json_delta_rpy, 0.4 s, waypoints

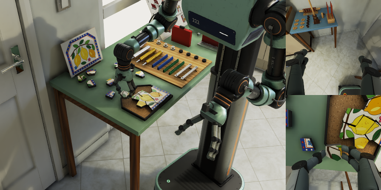R 289 -333 63, 1 0 -100, -34 94 0, 36, tips 0 -27 146, 12 27 147, -12 27 147. L 470 249 299, 71 1 -70, -6 -100 -8, 126, tips 0 75 145, 12 -74 147, -12 -74 147. Base. Camera 1134 708 1130, -53 -57 -63, -74 67 2

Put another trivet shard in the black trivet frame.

{"right": {"position": {"x": -21.5, "y": 40.8, "z": -9.3}, "rotation": {"roll": 0.0, "pitch": 0.0, "yaw": 5.1}, "grip": 0.17, "thumb": {"thumb_x": 0.0, "thumb_y": 11.0, "thumb_z": -3.0}, "index": {"index_x": 0.0, "index_y": -7.9, "index_z": -1.9}, "middle": {"middle_x": 0.0, "middle_y": -9.8, "middle_z": -2.1}}, "left": {"position": {"x": -0.5, "y": 1.0, "z": 0.0}}}
